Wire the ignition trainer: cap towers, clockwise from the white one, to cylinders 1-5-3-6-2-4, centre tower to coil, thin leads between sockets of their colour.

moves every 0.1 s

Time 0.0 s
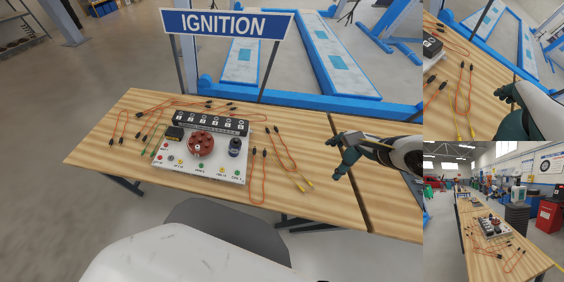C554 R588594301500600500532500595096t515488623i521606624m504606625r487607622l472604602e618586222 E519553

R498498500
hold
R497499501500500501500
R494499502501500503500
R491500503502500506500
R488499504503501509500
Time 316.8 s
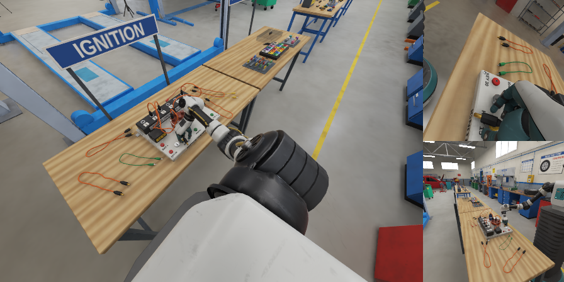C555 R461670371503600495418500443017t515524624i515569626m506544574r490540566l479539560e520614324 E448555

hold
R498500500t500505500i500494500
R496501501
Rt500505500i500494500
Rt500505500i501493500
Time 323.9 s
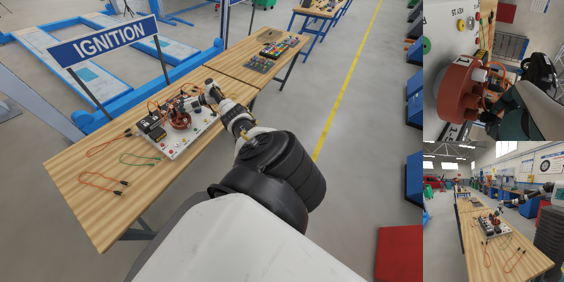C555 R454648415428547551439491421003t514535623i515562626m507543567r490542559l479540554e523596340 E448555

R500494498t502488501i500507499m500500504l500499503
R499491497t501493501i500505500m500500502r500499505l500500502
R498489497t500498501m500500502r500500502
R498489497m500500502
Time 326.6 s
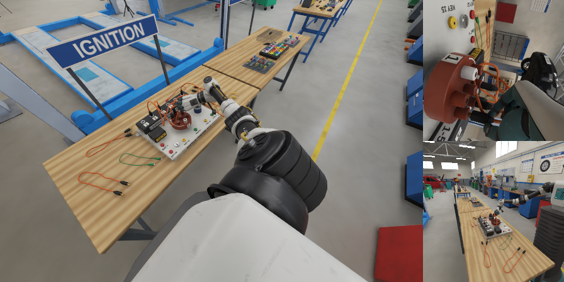C555 R452644415428548551439492421000t515535624i517557626m507543573r490540565l479539559e526598339 E448555

Rt504532486i506469484m500500497r500500497l501500497
Ri506469484m500500497r500500497l501501497
Rm500500497
Rm500500497r500500497l500500498
Rm500500497r500500497l500500498
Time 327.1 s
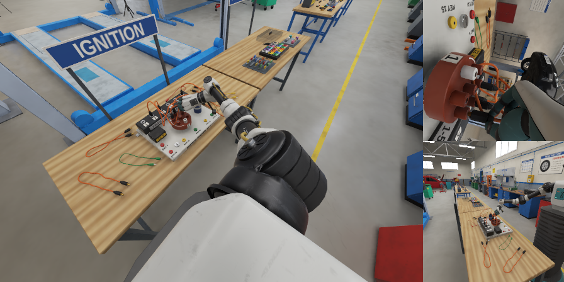C555 R452644415428548551439492421000t514538623i516556626m507543569r490540561l479540555e526598339 E448555

hold
Rm500500497r500501497l500501498
hold
R501499498t505529486i507468483m500500497l500501498
R502500498t505530485i507467482m500501498r500501499
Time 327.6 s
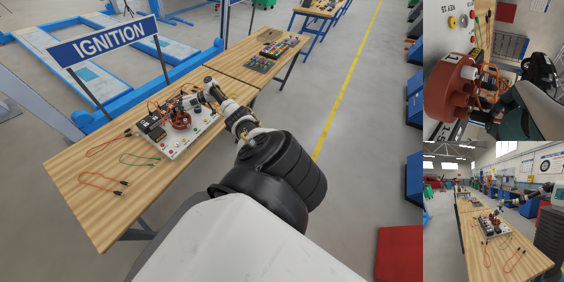C555 R453644415428548551439492421000t514538623i516557626m507543565r490541557l478541552e526598339 E448555

R503502499r500501499
R503504499m500501499l500501499
R503506498r499501499
R503508499
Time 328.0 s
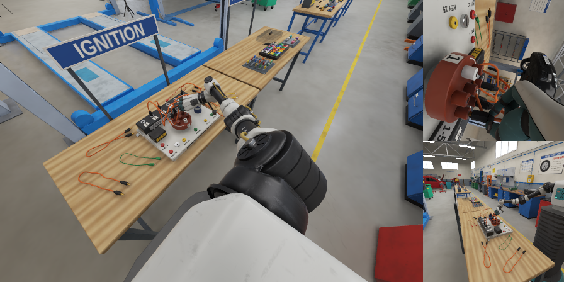C555 R453644415428547551439492421000t514539623i516557626m507545563r490542556l478542551e526597340 E448555

R503510499
R503512499
R503514499
R504516499
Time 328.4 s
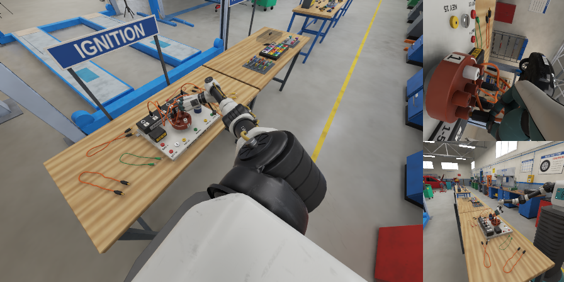C555 R453645416427545551439491421000t513539623i516558626m507545563r489543556l478542551e523596341 E448555

R504518499
hold
hold
hold
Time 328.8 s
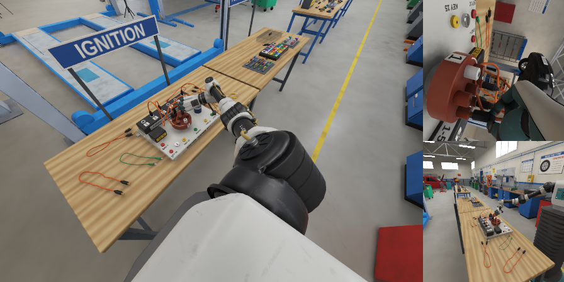C555 R453645417427545551439491421000t512540622i516559626m507545563r489543556l478542551e522595343 E448555

R506517500499501495500
R507518501498501493500
R507519500
R506520499
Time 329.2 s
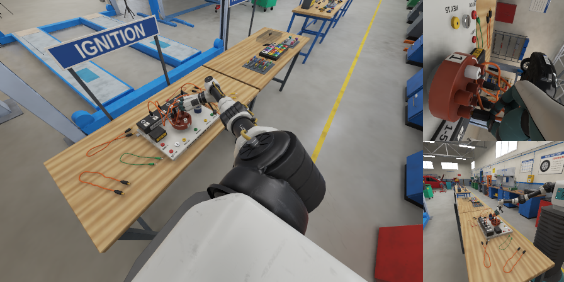C555 R453645417428547551439492421000t513541622i515560626m507545563r489543556l478542551e521595343 E448555

hold
hold
R507518500
R509517500499501495500
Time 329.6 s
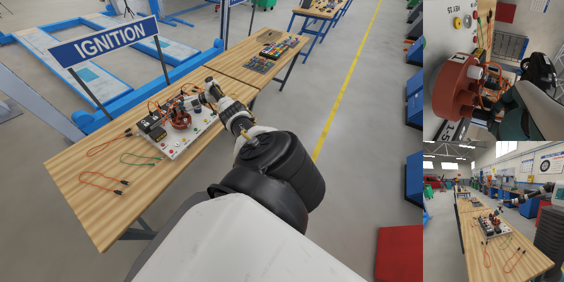C555 R454646418428547551439491421000t513542622i515561627m507545563r489543556l478542551e521594343 E448555

R507518501
Rt506526487i508462480r500501500
R504518499
R504518497
